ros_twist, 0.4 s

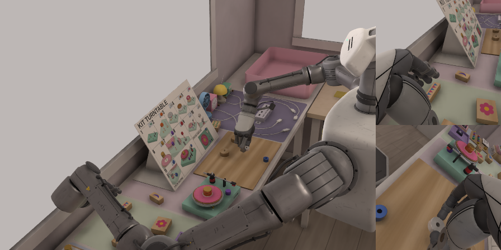R 589 -330 51, 1 0 -100, -16 99 0, 9, tips 17 34 122, 18 71 123, 7 48 72, -11 45 64. L 676 313 166, -29 -42 -86, -74 67 -7, 104, tips 9 10 133, 25 -112 135, 7 -113 135, -11 -113 131. Base. Camera -202 1037 1114, 53 -67 -51, -80 -60 -5

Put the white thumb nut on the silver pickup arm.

right_twist: {linear: {x: 0.001, y: 0.077, z: 0.022}, angular: {x: 0.00, y: 0.00, z: 0.70}}
right_gripper: {position: 0.000}
right_thumb: {thumb_x: 0.000, thumb_y: 0.000, thumb_z: 0.000}
right_index: {index_x: 0.000, index_y: 0.000, index_z: 0.000}
right_middle: {middle_x: 0.000, middle_y: 0.000, middle_z: 0.000}
right_ring: {ring_x: 0.000, ring_y: 0.000, ring_z: 0.000}
left_twist: {linear: {x: 0.000, y: 0.001, z: 0.000}, angular: {x: 0.00, y: 0.00, z: 0.00}}
left_gripper: {position: 0.104}
left_thumb: {thumb_x: 0.000, thumb_y: 0.000, thumb_z: 0.000}
left_index: {index_x: 0.000, index_y: 0.000, index_z: 0.000}
left_middle: {middle_x: 0.000, middle_y: 0.000, middle_z: 0.000}
left_ring: {ring_x: 0.000, ring_y: 0.000, ring_z: 0.000}
cmd_vel: {linear: {x: 0.000, y: 0.000}, angular: {z: 0.000}}
